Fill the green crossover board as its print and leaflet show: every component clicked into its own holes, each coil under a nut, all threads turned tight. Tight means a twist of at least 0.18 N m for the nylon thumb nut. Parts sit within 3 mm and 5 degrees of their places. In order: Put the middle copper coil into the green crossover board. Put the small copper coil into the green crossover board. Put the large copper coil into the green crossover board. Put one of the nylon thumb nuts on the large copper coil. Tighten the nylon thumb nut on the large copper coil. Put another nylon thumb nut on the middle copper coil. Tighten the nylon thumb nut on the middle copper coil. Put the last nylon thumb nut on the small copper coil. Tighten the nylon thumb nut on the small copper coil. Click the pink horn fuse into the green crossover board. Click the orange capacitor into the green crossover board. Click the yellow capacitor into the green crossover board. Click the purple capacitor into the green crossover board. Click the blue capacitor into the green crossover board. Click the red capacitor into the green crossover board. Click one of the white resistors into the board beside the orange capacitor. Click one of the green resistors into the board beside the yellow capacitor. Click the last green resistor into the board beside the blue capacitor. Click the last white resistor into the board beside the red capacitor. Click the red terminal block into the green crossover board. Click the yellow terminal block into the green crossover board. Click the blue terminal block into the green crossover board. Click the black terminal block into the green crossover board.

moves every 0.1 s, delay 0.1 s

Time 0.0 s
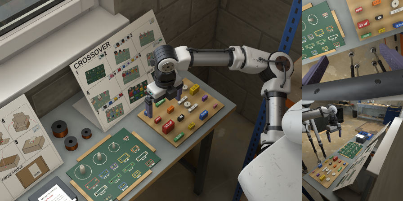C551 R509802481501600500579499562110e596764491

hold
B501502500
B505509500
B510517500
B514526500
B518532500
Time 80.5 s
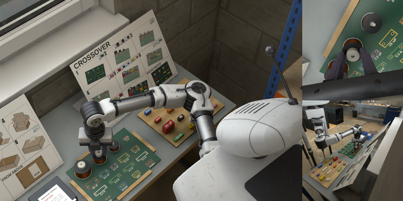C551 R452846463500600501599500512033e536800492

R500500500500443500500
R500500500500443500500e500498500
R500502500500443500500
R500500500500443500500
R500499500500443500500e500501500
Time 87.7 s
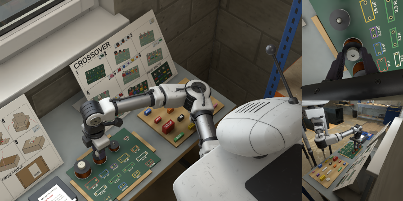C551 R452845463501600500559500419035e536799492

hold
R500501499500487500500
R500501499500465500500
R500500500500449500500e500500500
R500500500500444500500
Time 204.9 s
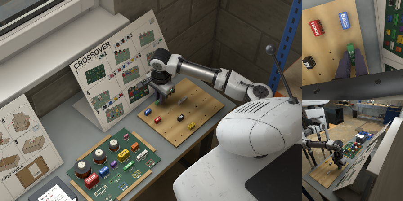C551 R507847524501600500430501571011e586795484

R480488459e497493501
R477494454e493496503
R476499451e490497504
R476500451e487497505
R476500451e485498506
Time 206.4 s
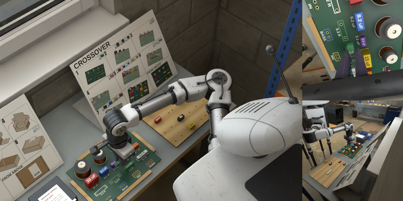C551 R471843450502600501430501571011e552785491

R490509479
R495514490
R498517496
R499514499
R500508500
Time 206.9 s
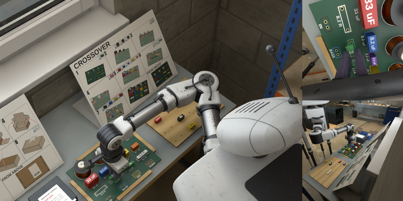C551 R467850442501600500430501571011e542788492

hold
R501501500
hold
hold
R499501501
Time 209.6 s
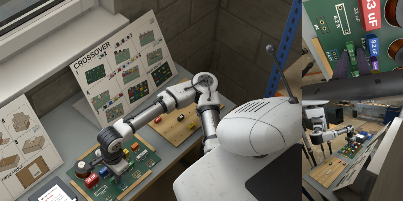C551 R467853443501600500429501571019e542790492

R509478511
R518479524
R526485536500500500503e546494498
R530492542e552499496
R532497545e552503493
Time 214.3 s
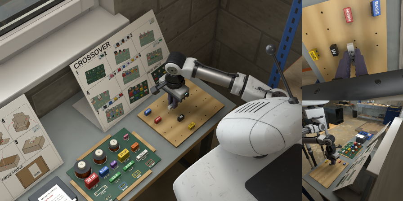C551 R519843515501600501429500570011e600793476

R466500454e484497510
R465500454e479496512
R465500455e476495513
R465500455e472495514
R466500455
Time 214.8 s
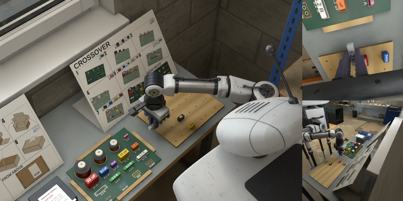C551 R499842488501600501429500570011e590790482

R466500455
R466500454e460496514
R465500454e455492512
R465500454e451493510
R466500454499501500500e450496508
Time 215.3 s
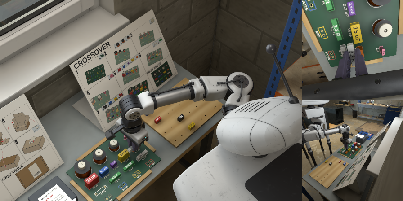C551 R483842467501600501429500570011e569787489

R466500455e448495505
R466500455e445494501
R466501456e443496497
R468502458e446497494
R474504464e456499493
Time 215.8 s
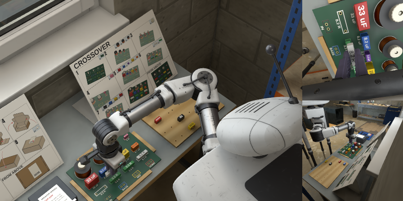C551 R463843441502600500430501571011e540784491

R481507474e467502493
R488512485e482505497
R494516493
R499517498
R500512500
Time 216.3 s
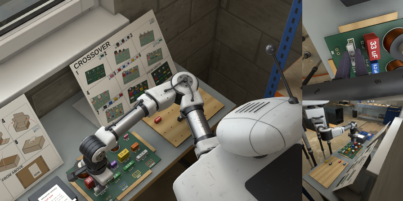C551 R456849431501600500430501571011e524785488

R500506500
hold
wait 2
R500501501
R500502501500499500500
R500504501
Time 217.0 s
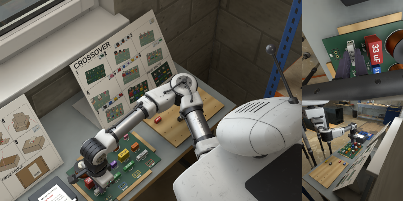C551 R456851431501600500430501571011e524787488

R500506500
R500509500
R500511500
R500513500
R500514500
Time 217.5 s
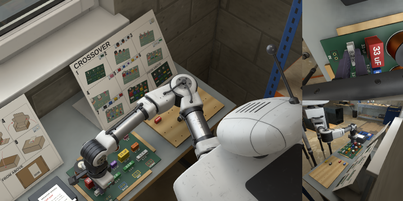C551 R456853431501600500429500570011e524789489

R500511500
R500508500
R500503500
R500499500e501497500
R500498500e501496500
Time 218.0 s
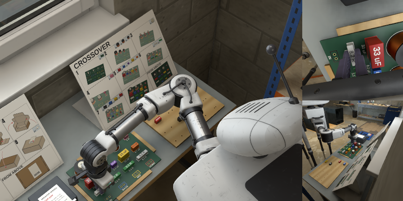C551 R455853431501600501429500570011e524789489

hold
hold
R500498500500500500510
R500498500500500500508
hold
hold
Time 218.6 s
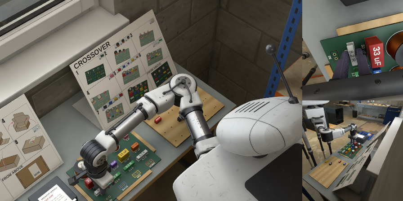C551 R455853431501600501429500570019e524788488

R500494500499500500504
R500482500
R502476502500503500500
R504478505500507500500
R509485514500516500500e516488501
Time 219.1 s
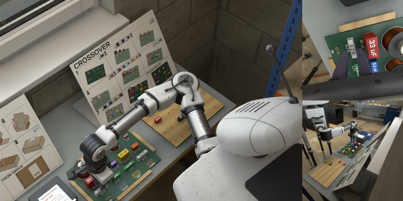C551 R456846431501600500431500573022e525786488

R516492524500529500500e530488504
R522497533500540500500e540491505
R524499536500545500500e544493504
R525500537500545500500e544492501
R525500537500545500500
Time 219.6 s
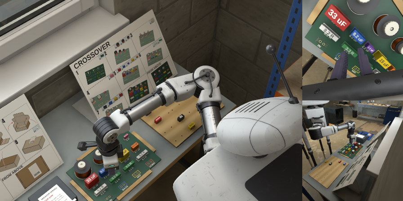C551 R465842444500600500479500598023e541780490

R525500537500546499500
R525500537500546499500e540492495
R525500538500546500500e539490492
R525500537501546500500e537493492
R525500537501545500500e534492490
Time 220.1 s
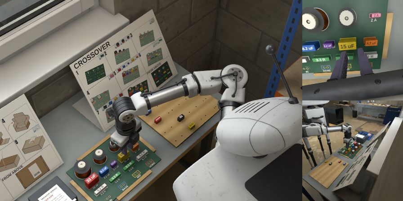C551 R479842466501600500566500575023e564776488

R525500537500545500500e531492489
R526500537500546500500e529491488
R525500538500546500500
R525500537500545500500
R525500537501545500500e520493489
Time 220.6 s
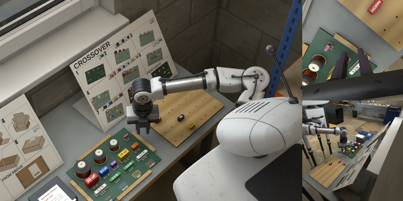C551 R491842483501600500600499509023e580773483

R525500536501545500500e517491489
R524500534500543500500e514492490
R519503528500535500500e510495493
R512508518501522500500
R506509509501511500500
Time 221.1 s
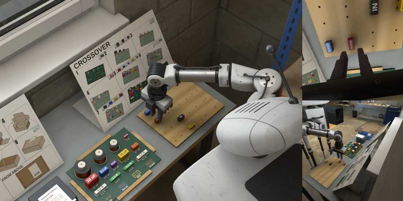C551 R504843502501600500575499433023e589770478

R502508503
R500506501
hold
hold
hold
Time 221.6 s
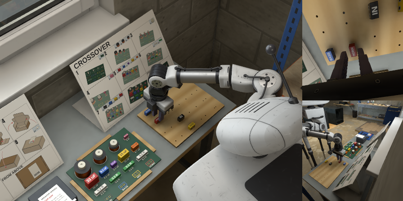C551 R505846504501600500571500429023e589771478

R500506499
R500513499
R500516499
R500514500
R500508500
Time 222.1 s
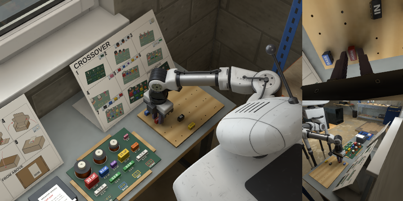C551 R505851503501600500571500429023e589773479

hold
hold
R501500500500500500477
hold
hold
hold
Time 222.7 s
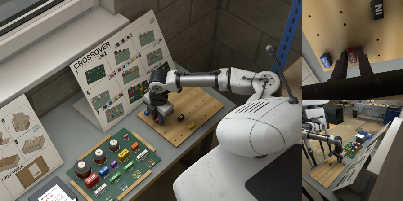C551 R505853503501600500571500429016e589774479

R500498499
R499491498
R499483494
R497481481
R494484467e504500498
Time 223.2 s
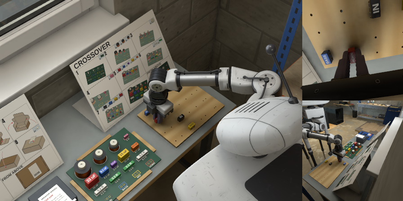C551 R505849502501600501571500429013e589773478

R492490456e502504500
R492496450499500500500e498499500
R491499448e494493501
R491500448e490493503
R491501451e488493504
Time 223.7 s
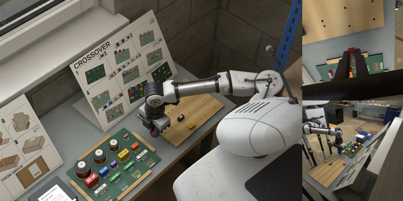C551 R502844482501600501571500429013e589771478

R493502456e486494504
R494503467e487497505
R496506477e490499505
R498511488
R499514496
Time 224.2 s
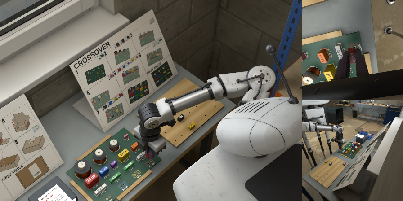C551 R498846459501600501571500429013e583768480

R500512499
R500508500
hold
hold
hold
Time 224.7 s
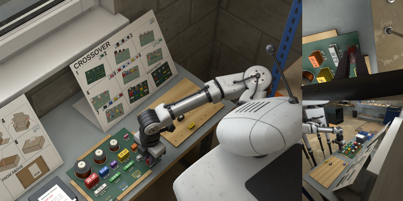C551 R498851458501600500571500429013e581770481

R500501500
R500503500
R499505500
R499507500
R500509500
R500511500
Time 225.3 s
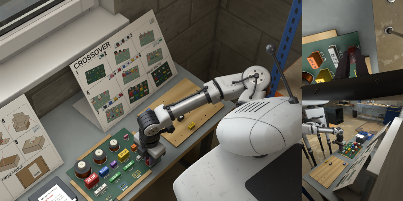C551 R497853458501600500571499429013e581771482

R500512500
R500513500
R500511500
R500507500
R500502500
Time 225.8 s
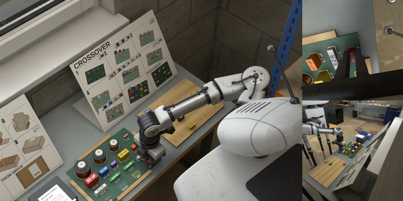C551 R497854458501600501571500429013e580772482

R500498500e501496498
R500497500
hold
hold
R500498500500500500510
